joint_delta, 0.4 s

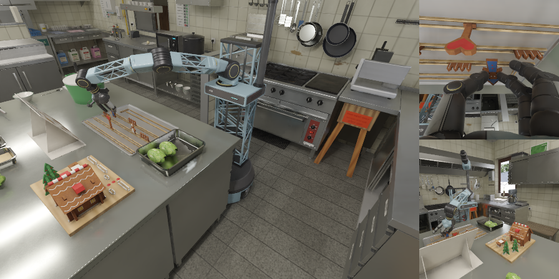R joints 14 74 -51 49 28 88 42, 709 -495 118, -44 -5 -90, 2 -100 5, 14, tips 0 -12 176, 30 50 178, 0 26 178, -30 115 164. Torso joints 568. Base. Camera 1345 827 794, -66 -49 -57, -62 79 3

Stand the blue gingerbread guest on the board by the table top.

R475460482517474497414486t500504498i500500500m500492497r500500500 B500500500
